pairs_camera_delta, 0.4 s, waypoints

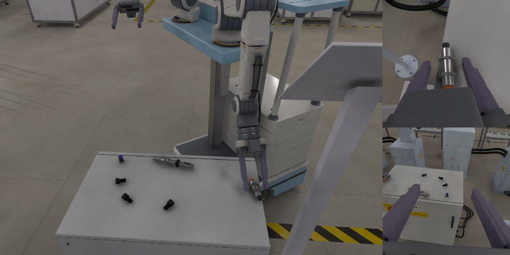R -229 -365 996, 3 83 -56, -100 4 2, 80. L 191 172 829, 11 99 -11, -99 9 -13, 48. Camera 642, 0 -82 -58

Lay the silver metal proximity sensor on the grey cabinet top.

R: position x=+0 y=+0 z=+0 | L: position x=+0 y=+4 z=+2 rotation rx=-0.5 ry=-0.1 rz=+0.0 grip=-40
